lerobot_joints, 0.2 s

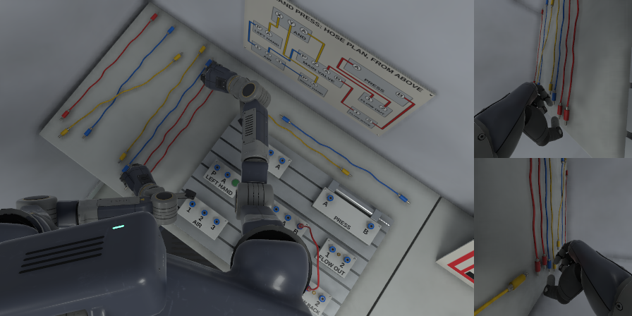R joints -7 30 7 44 50 -45 -132, 635 -69 20, 67 -1 -74, 1 100 0, 13, tips 17 27 107, 17 67 108, 7 43 74, -10 40 66, -21 39 60. L joints 55 24 -137 95 -17 -111 87, 263 162 18, -18 50 -85, -94 -33 0, 13, tips 17 -27 106, 17 -67 108, 6 -43 74, -10 -40 66, -21 -39 60. Torso joints 717. Base. Camera 117 -153 1237, 20 1 -98, 6 -100 0
{"right_j1.pos": -7.5, "right_j2.pos": 30.0, "right_j3.pos": 7.5, "right_j4.pos": 44.3, "right_j5.pos": 50.3, "right_j6.pos": -45.4, "right_j7.pos": -131.9, "right_grip.pos": 13, "right_thumb_x.pos": 16.9, "right_thumb_y.pos": 27.2, "right_thumb_z.pos": 106.7, "right_index_x.pos": 17.3, "right_index_y.pos": 66.6, "right_index_z.pos": 107.6, "right_middle_x.pos": 6.6, "right_middle_y.pos": 43.2, "right_middle_z.pos": 74.5, "right_ring_x.pos": -10.0, "right_ring_y.pos": 40.3, "right_ring_z.pos": 66.2, "right_little_x.pos": -21.2, "right_little_y.pos": 39.1, "right_little_z.pos": 59.9, "left_j1.pos": 55.0, "left_j2.pos": 23.7, "left_j3.pos": -137.2, "left_j4.pos": 94.8, "left_j5.pos": -17.4, "left_j6.pos": -111.4, "left_j7.pos": 86.6, "left_grip.pos": 14, "left_thumb_x.pos": 17.4, "left_thumb_y.pos": -27.0, "left_thumb_z.pos": 106.4, "left_index_x.pos": 17.4, "left_index_y.pos": -66.7, "left_index_z.pos": 107.7, "left_middle_x.pos": 6.5, "left_middle_y.pos": -43.5, "left_middle_z.pos": 74.3, "left_ring_x.pos": -9.9, "left_ring_y.pos": -40.3, "left_ring_z.pos": 66.1, "left_little_x.pos": -21.5, "left_little_y.pos": -39.3, "left_little_z.pos": 59.6, "t1.pos": 717.4, "forward.pos": 0.0, "left.pos": 0.0, "turn_left.pos": 0.0}

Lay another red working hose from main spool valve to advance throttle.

{"right_j1.pos": -7.8, "right_j2.pos": 31.7, "right_j3.pos": 8.3, "right_j4.pos": 36.8, "right_j5.pos": 54.7, "right_j6.pos": -42.2, "right_j7.pos": -139.0, "right_grip.pos": 13, "right_thumb_x.pos": 17.5, "right_thumb_y.pos": 26.7, "right_thumb_z.pos": 106.8, "right_index_x.pos": 17.0, "right_index_y.pos": 66.5, "right_index_z.pos": 107.5, "right_middle_x.pos": 6.6, "right_middle_y.pos": 43.2, "right_middle_z.pos": 74.6, "right_ring_x.pos": -10.2, "right_ring_y.pos": 40.2, "right_ring_z.pos": 65.3, "right_little_x.pos": -21.7, "right_little_y.pos": 38.9, "right_little_z.pos": 59.3, "left_j1.pos": 55.4, "left_j2.pos": 23.2, "left_j3.pos": -138.8, "left_j4.pos": 90.0, "left_j5.pos": -16.7, "left_j6.pos": -107.7, "left_j7.pos": 89.8, "left_grip.pos": 14, "left_thumb_x.pos": 17.4, "left_thumb_y.pos": -26.5, "left_thumb_z.pos": 106.6, "left_index_x.pos": 17.4, "left_index_y.pos": -66.5, "left_index_z.pos": 107.6, "left_middle_x.pos": 5.7, "left_middle_y.pos": -43.1, "left_middle_z.pos": 74.1, "left_ring_x.pos": -10.0, "left_ring_y.pos": -40.1, "left_ring_z.pos": 65.3, "left_little_x.pos": -21.5, "left_little_y.pos": -39.0, "left_little_z.pos": 59.6, "t1.pos": 717.4, "forward.pos": 0.1, "left.pos": 0.0, "turn_left.pos": 0.0}
